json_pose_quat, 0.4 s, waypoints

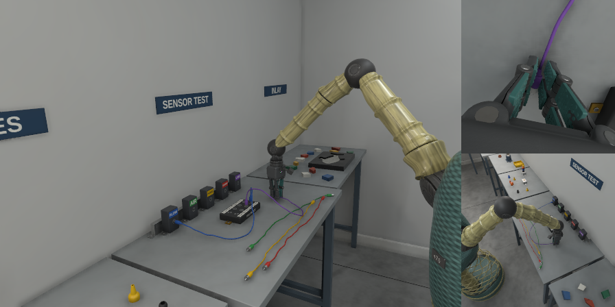R 593 -681 30, 0 -1 -100, 65 76 0, 13. Base. Camera 666 799 590, 9 -97 -23, -100 -9 -4
{"arm": {"position": [0.593, -0.681, 0.030], "rotation": [0.003, 0.347, 0.938, -0.002], "gripper": 0.013}, "base": [0.000, 0.000, 0.000]}

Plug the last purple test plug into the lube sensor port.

{"arm": {"position": [0.619, -0.708, 0.159], "rotation": [0.005, 0.302, 0.953, -0.001], "gripper": 0.000}}
